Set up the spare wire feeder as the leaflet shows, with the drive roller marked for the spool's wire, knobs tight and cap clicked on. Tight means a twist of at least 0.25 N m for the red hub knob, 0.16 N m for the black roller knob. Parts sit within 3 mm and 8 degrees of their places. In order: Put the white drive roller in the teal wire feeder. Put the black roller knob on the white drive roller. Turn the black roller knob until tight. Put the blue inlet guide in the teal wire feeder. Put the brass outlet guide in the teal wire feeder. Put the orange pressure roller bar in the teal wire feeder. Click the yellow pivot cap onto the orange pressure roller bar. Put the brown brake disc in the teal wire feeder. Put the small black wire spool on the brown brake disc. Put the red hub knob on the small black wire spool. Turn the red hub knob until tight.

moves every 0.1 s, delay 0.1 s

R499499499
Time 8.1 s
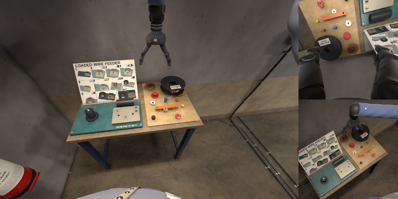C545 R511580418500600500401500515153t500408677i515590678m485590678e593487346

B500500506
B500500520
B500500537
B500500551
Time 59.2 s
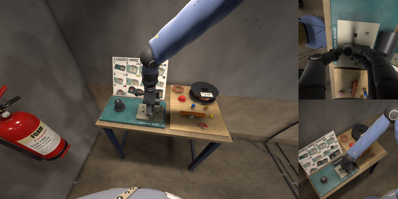C545 R503633361500600500512500599026t500475677i515523678m485523678e579470339

R499499500500500500500i500495500m500495500
R499499500t500499500i500495500m500495500
Ri500495500m500495500
Ri500495500m500495500
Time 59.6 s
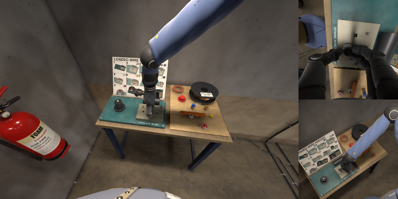C545 R503633362500600500511500599021t500474677i515518678m485518678e578470340

R499499499500514500500i500494500m500495500
R499499499500534500500t500506498i500497499m500497499e508509505
R499499499500546500500t500512496i500494497m500494497
R499499499500549499500t500517494i500491495m500489495
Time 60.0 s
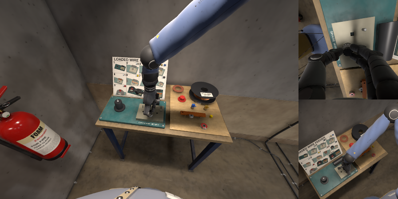C545 R503634362500600500542500591018t500475677i515514678m485515679e580472340

R499499499500549499500i500490495m500488494e510513507
R499499499500549499500t500516494i500489496m500487495
R499498499501548500500
R499498500501548500500e511513505
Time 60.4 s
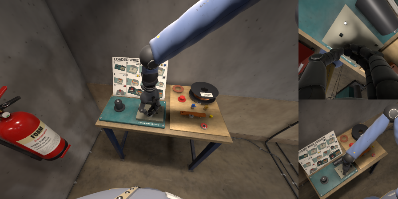C545 R503634361500600500592500540015t500477676i515514678m485515678e584477343

R499498500500549500500
R499498500500549499500e508513506
R499499500500549499500
R499498500500549500500e508512505
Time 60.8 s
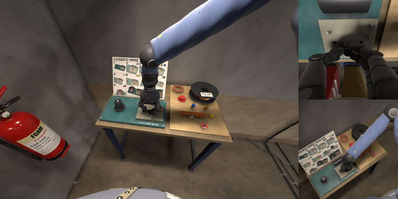C545 R503634361500600500595500469015t500477676i515514678m485515678e589483345

R499498500500549500500
R499499500500548500500
R499498500500548499500e508513504
R499498500500549499500
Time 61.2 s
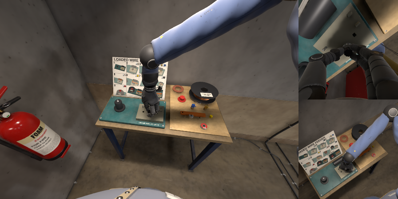C545 R503634361500600499551500414015t500477676i515514678m485515678e593489348

R498498500501549499500e507512504
R499498501501549500500
R499498501500548500500e508513504
R499498501500548500500t500514495m500485494
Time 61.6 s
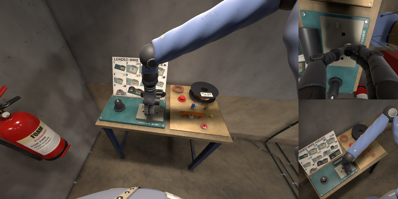C545 R503634361500600500480499402015t500478676i515514678m485516678e596493349

R499499501500549499500e506510503
R499498500501549499500
R499498501501548499500
R499499501500549500500e508513503
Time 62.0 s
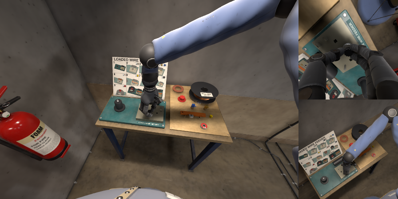C545 R502634361500600499426500433015t500478676i515514678m485516679e598498351

R499498501500549500500
R499498501501549499500
R499498501501549499500e505512503
R499499501500548500500
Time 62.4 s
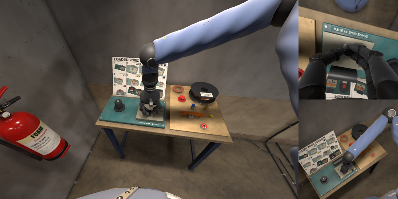C545 R502634361500600500400500508015t500478676i515514678m485516678e601504352

R500498501500548500500e506511502
R500498501500549499500
R500499501500549499500e503510502
R500498501500539500500t500507497i500494497m500493497
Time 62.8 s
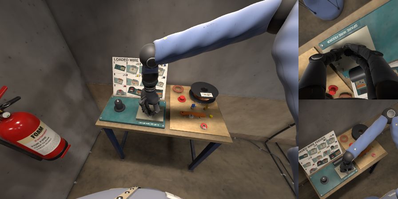C545 R502634361500600499430500572015t500477677i515514678m485515678e602509353

R500498501501523500500t500501500i500501500m500501500
R500498501501509499500t500499500i500502500m500502500
Rt500498500i500503500m500503500
R500499500500500500500t500497499i500504500m500504500
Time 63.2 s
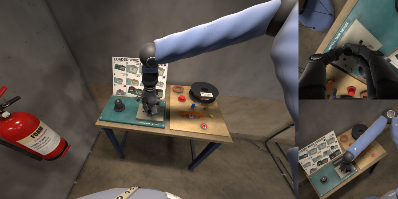C545 R502634361500600500455500589019t500474677i515516678m485517678e603511354

Rt500494499i500512500m500511500
Rt500493500i500513500
Rt500497500i500508500
Rt500502500
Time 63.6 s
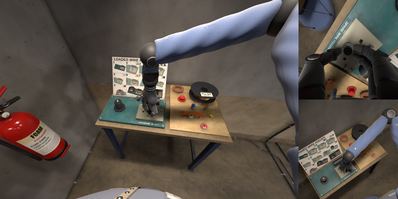C545 R502634361499600500455500589037t500468677i515527678m485526678e604511353

R498500498
Ri500499500
hold
hold
R499499499500480500500e499495499
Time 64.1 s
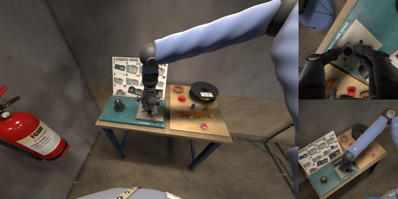C545 R502634361499600500455500589035t500471676i515528678m485528678e603511354

R499499499500460500500
R498498500500452500500
R499498500500452500500e497490497
R499499499500452500500
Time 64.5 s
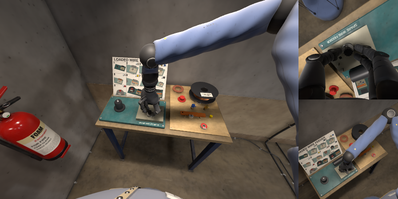C545 R502634361499600500419500559035t500471676i515527678m485528678e602508353

R499499499500451500500
R499499499500451500500e497491498
R499499499500451500500
R499499499501452500500e496488497
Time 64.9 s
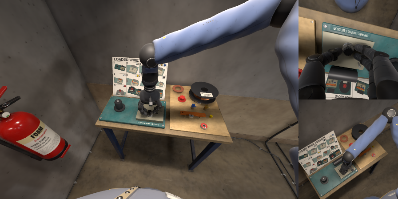C545 R502634361500600499400500500035t500471676i515527678m485528678e600503352

R499499499501452500500
R499498499500452500500e496488496
R499499499500451500500
R499499500500451500500e496490497
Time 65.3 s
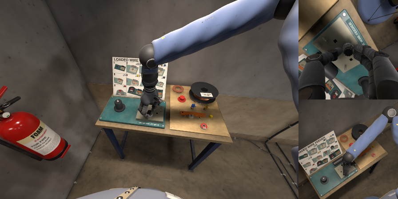C545 R502634361500600500431500427035t500471676i515527678m485528678e597498351

R499499499500452500500
R499499499500452500500e495488496
R499499499500451500500
R498498499500452500500
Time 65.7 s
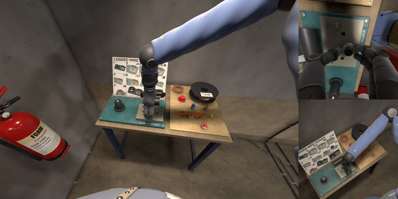C545 R502634361500600500497500400035t500471676i515527678m485528678e595493349

R499499499500452500500e494489496
R500499499500451500500
R499498499500451500500e494488496
R499499499500452500500
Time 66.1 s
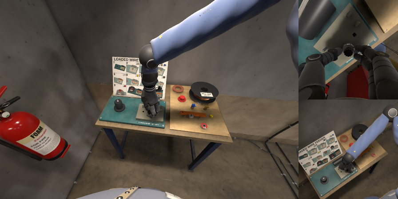C545 R502634361500600500556500417035t500471676i515527678m485528678e591487347

R499499500500452500500e493489496
R499499499500451501500
R499499499500452501500e494489495
R499499499500452500500
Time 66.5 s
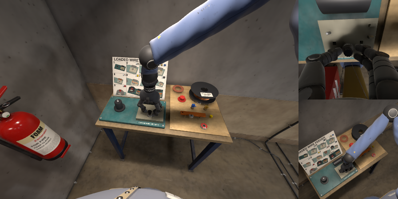C545 R502634361501600500597499476035t500471676i515527678m485528678e588482345

R499499499500452500500
R499499499500451500500e492490495
R499498500500451500500
R499498500500452500500e490489495
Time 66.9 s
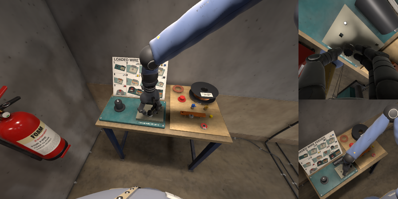C545 R502634361500600500584500554035t500471676i515527678m485528678e584477343

R499499499500452500500
R499499499500453500500t500502500i500497500m500497500
R499499499500465500500t500505500i500495500m500494500e494494496
R499499500500482500500i500495500
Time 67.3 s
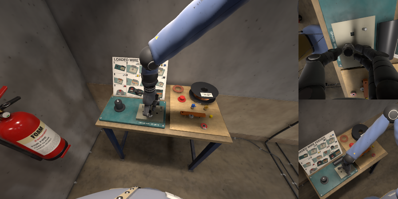C545 R502634361500600500528500596034t500471676i515527678m485527678e579472341

R499499499500494500500t500504500i500494500m500494500
R499499499t500505500i500495500m500494500
R499499499500500500500t500499500i500494500m500494500
Ri500494500m500494500
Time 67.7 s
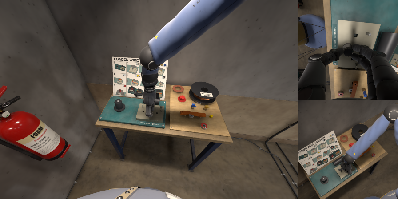C545 R502634361500600500512500599023t500475677i515521678m485521678e578471340

R499499500500501500500i500494500m500494500
R499499499500516500500t500503499i500498499m500498499
R499499498500536500500t500511497i500493497m500493497e509509506
R499499499500547500500t500518494i500488495m500487494
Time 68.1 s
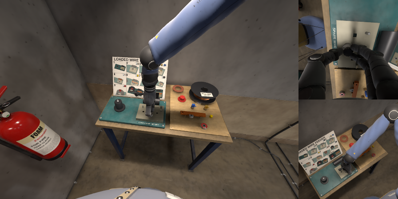C545 R502634362500600500515500599019t500474677i515516679m485516679e579472340

R499499499500550500500t500520492i500485493m500483492
R499499499500550500500e511514506
R499499499500549499500i500485494m500482493
R499498499500549499500m500483493
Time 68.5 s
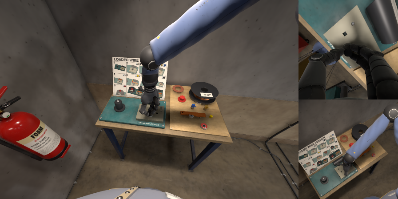C545 R502634361500600500574500567015t500478676i515515678m485516678e584477343

R499498499500549500500e511514506
R499499499500549500500
R499499499500549499500
R499498499500549499500e508513505
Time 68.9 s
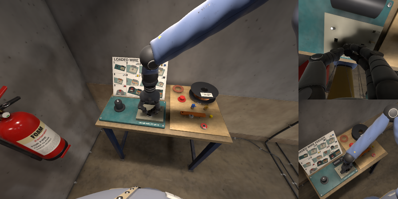C545 R502634361500600500600500491015t500478676i515515678m485516678e588482345

R498498499500550500500
R499498499500550500500e509513504
R499498500500549500500
R498498500500549499500
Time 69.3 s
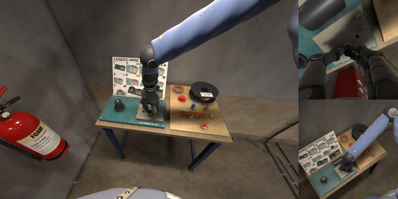C545 R503634361500600500574500433015t500478676i515515678m485516678e592487347

R498498500500549499500e507513505
R498498500500549500500
R498498500501549500500e508513504
R499498500500546499500
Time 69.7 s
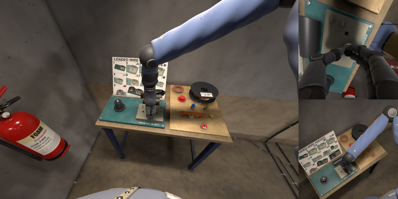C545 R502634361500600499501499400015t500478676i515515678m485516678e595493349

R498498500500538499500e505509503
R498498500500531500500
R499498500501529500500
R499498500500529500500e504506501
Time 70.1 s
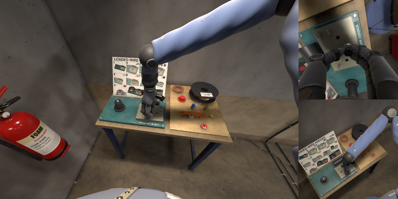C545 R502634361500600499446499416015t500478676i515515678m485516678e597497350

R498498500500529500500
R498498500500529500500
R499498501501529500500
R499498501501529500500
